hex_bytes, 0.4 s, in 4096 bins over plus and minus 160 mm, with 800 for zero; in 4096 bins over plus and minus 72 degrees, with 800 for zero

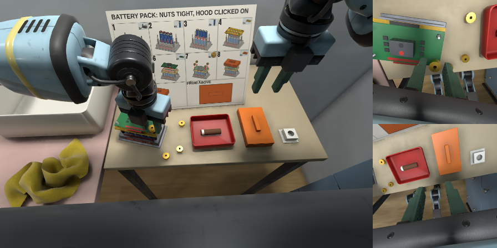R 176 277 274, -1 100 1, 100 1 6, 35. L -94 403 246, 0 100 0, 95 0 -31, 29. Base. Head -3 58. Camera 1298, 0 84 54, 100 0 0

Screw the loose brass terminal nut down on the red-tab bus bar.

800800800800800800ADF7FF8008007FA80727ABC9800800800800800
